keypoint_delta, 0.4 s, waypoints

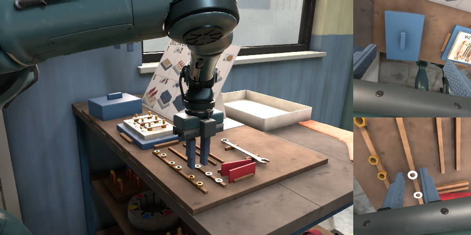R 51 319 644, 0 100 0, 85 0 52, 26. L -190 90 1097, 0 100 0, 53 0 -85, 110. Base. Camera 355, 0 31 95, 100 0 0

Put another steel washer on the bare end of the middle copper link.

R500504500500499500500499500 L500500500 B500500500
